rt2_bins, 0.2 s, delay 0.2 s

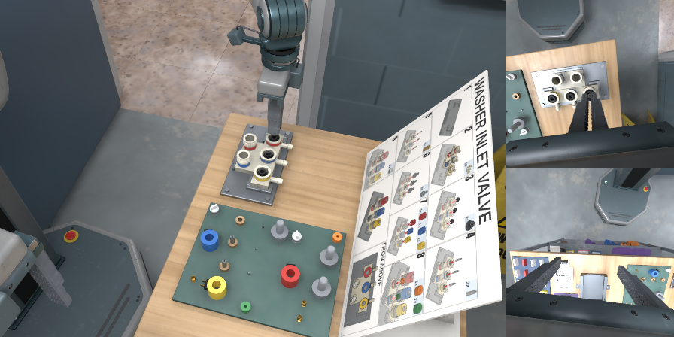R 476 -277 238, 0 0 -100, 0 100 0, 128. L 573 311 71, 0 -1 -100, -10 99 -1, 7. Camera 777 -346 776, -23 59 -78, 93 36 0

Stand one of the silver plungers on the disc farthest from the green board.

0 128 128 128 128 128 128 0 128 128 127 128 128 128 242
